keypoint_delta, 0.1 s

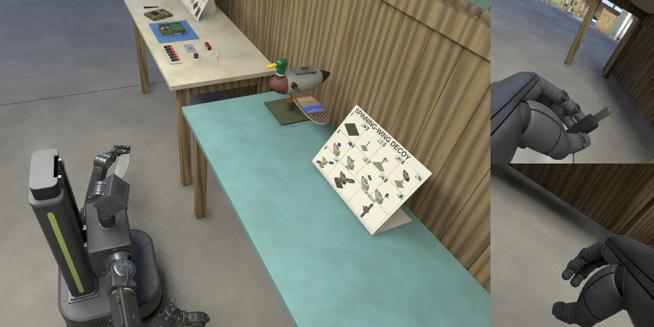R -70 1713 806, 23 96 17, 96 -25 12, 26, tips 13 20 105, 20 58 105, 6 58 106, -9 34 55, -18 33 49. L -564 1472 1674, 76 40 52, 56 0 -83, 11, tips 13 -25 105, 20 -48 106, 6 -50 105, -9 -36 47, -18 -35 43. Base. Camera 1888, 5 67 74, 100 -8 0

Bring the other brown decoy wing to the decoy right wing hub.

R500500500496501499504499500t500500500i500500500m500500500r500500500l500500499 L500500500494500509506500491t503480493i498511496m499507497r500501500l500500500 B513478520
